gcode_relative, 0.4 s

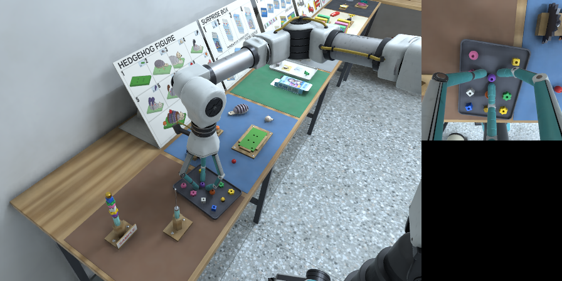R 527 -41 16, 0 0 -100, -61 -80 0, 23, tips 0 -18 200, 16 9 199, -16 9 199. Camera 301 448 671, 29 -68 -67, -91 -42 4

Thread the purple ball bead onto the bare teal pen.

G91 G1 X0.0 Y-0.4 Z1.8 A0.0 B0.0 C0.0 S15.4
M100 (thumb) 0.0 5.3 -0.2
M100 (index) -4.4 -1.8 -0.3
M100 (middle) 4.3 -1.7 -0.3
